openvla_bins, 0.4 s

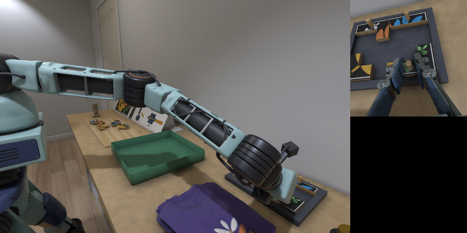R 295 217 485, 56 50 66, 66 20 -72, 24. Base. Camera 385, 0 -96 -27

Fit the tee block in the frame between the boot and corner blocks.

124 108 126 128 126 127 44 128 128 128
